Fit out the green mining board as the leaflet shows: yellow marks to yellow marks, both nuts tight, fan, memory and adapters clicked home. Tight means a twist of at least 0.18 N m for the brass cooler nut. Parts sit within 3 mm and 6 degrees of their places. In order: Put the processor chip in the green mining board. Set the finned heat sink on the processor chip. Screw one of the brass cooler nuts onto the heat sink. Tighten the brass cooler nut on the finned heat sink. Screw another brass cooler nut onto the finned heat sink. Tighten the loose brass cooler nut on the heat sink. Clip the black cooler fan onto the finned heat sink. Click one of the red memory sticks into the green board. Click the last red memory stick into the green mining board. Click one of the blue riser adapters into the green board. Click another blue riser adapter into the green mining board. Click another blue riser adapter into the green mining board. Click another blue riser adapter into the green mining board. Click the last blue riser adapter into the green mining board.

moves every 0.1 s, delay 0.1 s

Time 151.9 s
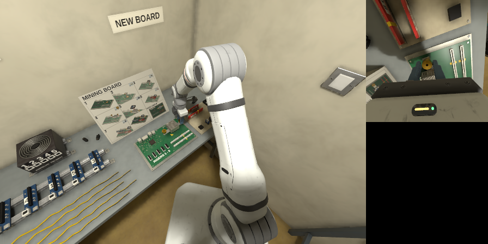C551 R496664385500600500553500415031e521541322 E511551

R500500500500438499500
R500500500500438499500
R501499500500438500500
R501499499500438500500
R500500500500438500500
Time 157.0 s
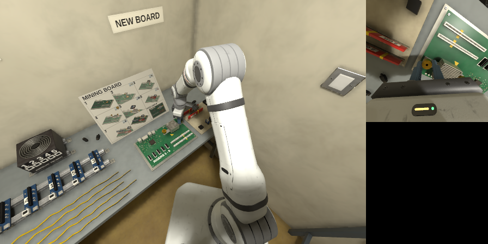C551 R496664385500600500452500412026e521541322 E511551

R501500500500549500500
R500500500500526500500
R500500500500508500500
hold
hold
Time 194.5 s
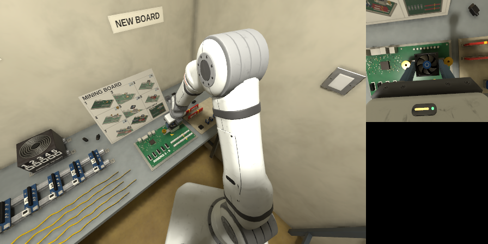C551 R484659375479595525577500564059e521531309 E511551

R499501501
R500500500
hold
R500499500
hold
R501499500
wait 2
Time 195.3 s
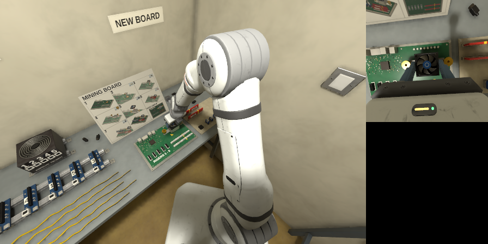C551 R485659375479594525577500564059e522530308 E511551

R501499500499500499510
R501499500499500499509
hold
hold
R500496499
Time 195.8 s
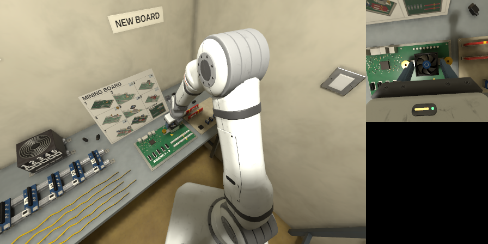C551 R485658375480595524577500564068e521530308 E511551

R500488499
R500484499
hold
hold
hold
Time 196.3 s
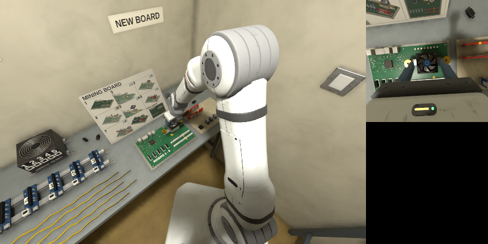C551 R485654375480595524577500564068e523528305 E511551

hold
R502493502501503501460
R506489506501507501460
R514490511500516502460
R520495517500524503460
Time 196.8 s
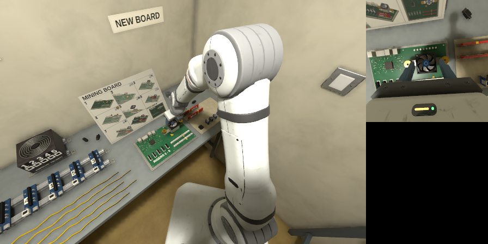C551 R486652376480595526580500560060e524528304 E511551

R526500522499531505465
R529504524497534506500
R531506525495536506500
R530508525494536506500
R530508525492535505500
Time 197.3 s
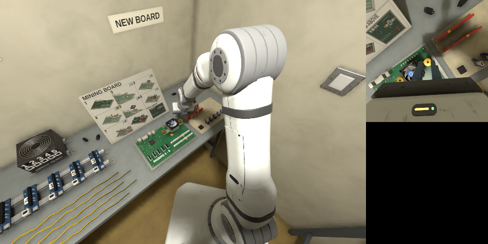C551 R498652387488594530599509512016e527529308 E511551

R530509524490535505500
R529509524488535504500
R528510523486534503500
R527510522485532501500
R525512521485530500500
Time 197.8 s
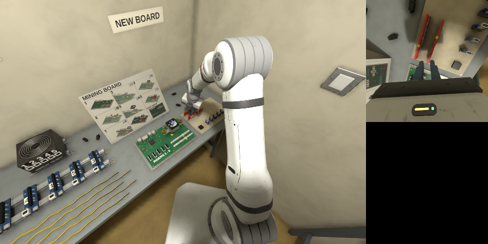C551 R515657400497599514583511446016e532540324 E511551

R519513516488523499500
R512513510492515499500
R506507504496507499500
hold
hold
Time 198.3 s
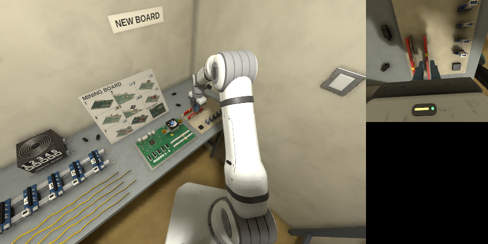C551 R522662406500600499564499423016e534549333 E511551

R499500499501500500500
hold
hold
R500504500500499500500
R500508500500498500500
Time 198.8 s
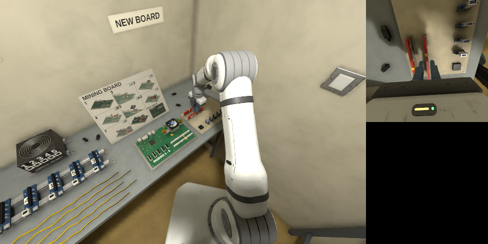C551 R522662406500600500563500423016e533549333 E511551

R500513500
R500514500
R500513499
R500510499
R500506500
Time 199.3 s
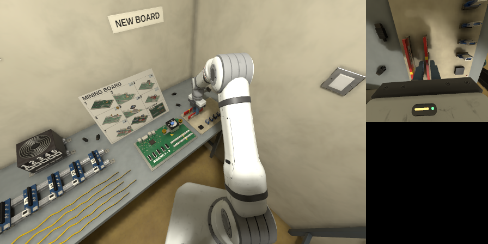C551 R522669406500600499565499424016e533552335 E511551

hold
R500500500
hold
R500500500500500500484
hold
hold
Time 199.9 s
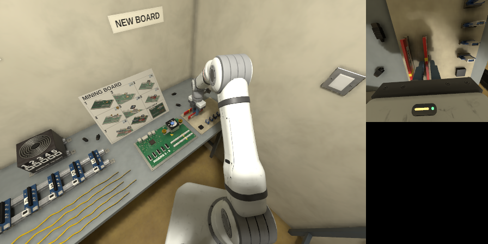C551 R522670406500600500565500424010e533552336 E511551

R500499499
hold
hold
hold
R500491500
R499481499501500500500
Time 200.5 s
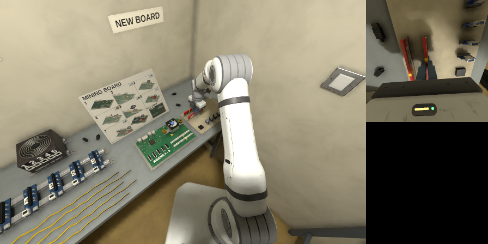C551 R522670406500600499565500424005e533552335 E511551

R497468495504500501500
R494460489508500502500
R489460479513500504500
R483467469516500505500
R478477459516500505500
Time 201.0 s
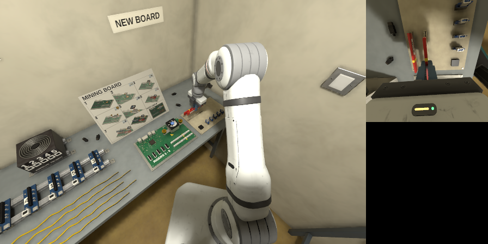C551 R518653400496599513564513424005e534535318 E511551

R474485453513500504500
R472493449
R471500448498500499500
R471508449489500497500
R473516453482500495500
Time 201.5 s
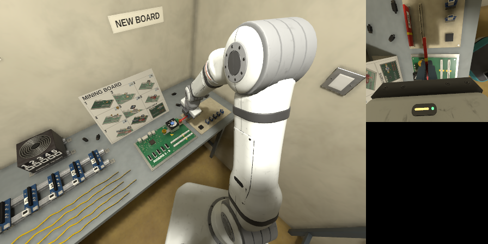C551 R505648375493597525564524427005e529524300 E511551

R479525463481500495500
R485532474483500495500
R492533485489500497500
R496527493494500499500
R499515497
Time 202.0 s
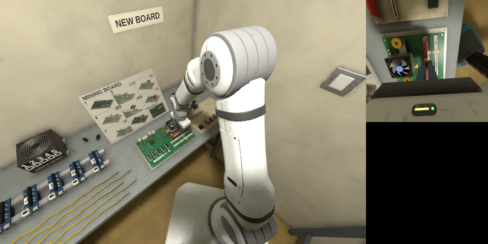C551 R497662361501600500564500424005e521531309 E511551

R500505499
hold
R500500500
hold
R500502500
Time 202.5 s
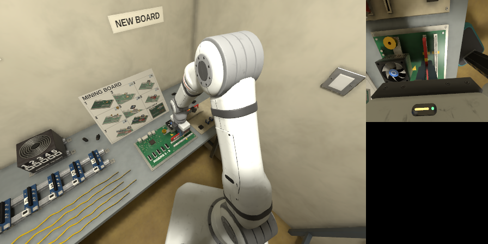C551 R497664360500600499564499424005e521532310 E511551

R499503499
R499505499
R500505500
R501504501
R502502501
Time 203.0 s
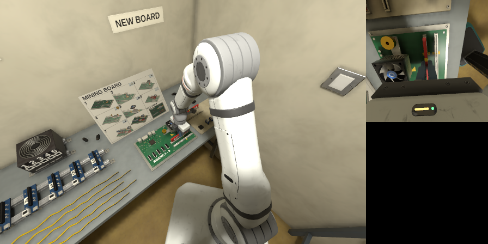C551 R497666360500600499564499424005e520533311 E511551

R502501501501500500500
R502501501
R501503501
R501506500500500500500
R500510500
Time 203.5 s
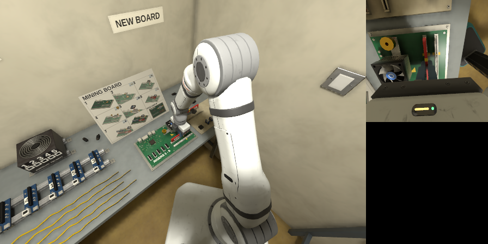C551 R497667361500600500564500424005e520533312 E511551

R500513500
R500514500
R500512500
R500508500
R500504500
R500503500
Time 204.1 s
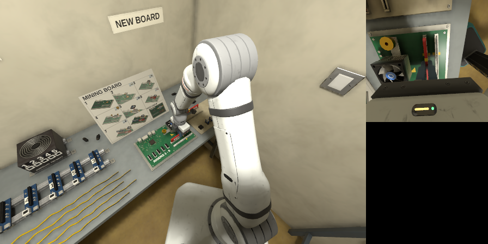C551 R496667361500600500564500424005e520533312 E511551

hold
hold
R500501500
R500499500
R500498500
hold
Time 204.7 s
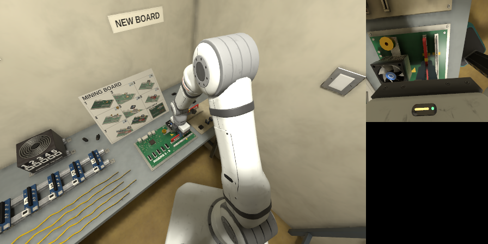C551 R497667360500600500564500424005e520533311 E511551

hold
R500498500500500500511
hold
hold
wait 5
R501489501501500500500
